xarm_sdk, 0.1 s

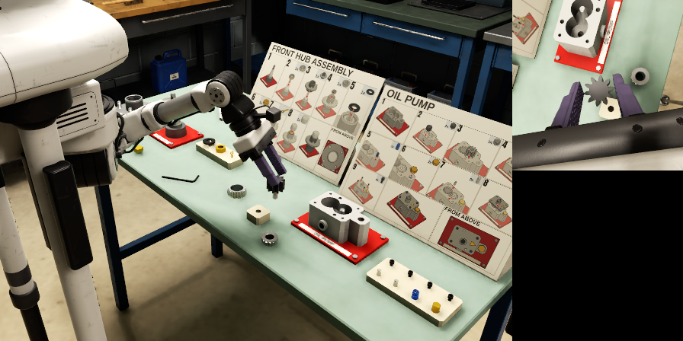R 609 -147 128, 21 -51 -83, -92 -38 0, 41. Base. Camera -131 -783 717, 62 59 -51, 69 -72 1
arm.set_servo_cartesian([608.9, -147.1, 127.8, 179.8, -33.6, -67.4])
arm.set_gripper_position(316)
base.move(0.0, 0.0, 0.0)

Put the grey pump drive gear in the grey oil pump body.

arm.set_servo_cartesian([628.3, -176.6, 142.6, 179.8, -33.9, -58.4])
arm.set_gripper_position(6)
base.move(0.0, 0.2, 0.0)
